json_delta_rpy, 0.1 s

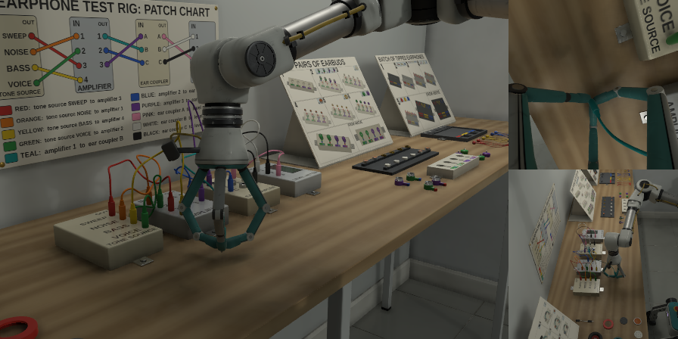R 555 2 -6, -11 15 -98, 62 -76 -19, 4, tips 0 -11 166, 5 4 166, -6 3 165. Base. Camera 66 516 318, 62 -75 -25, -77 -64 0

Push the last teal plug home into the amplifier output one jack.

{"arm": {"position": {"x": -7.5, "y": -7.5, "z": -0.3}, "rotation": {"roll": 0.1, "pitch": -0.1, "yaw": 2.6}, "grip": 0.00}}
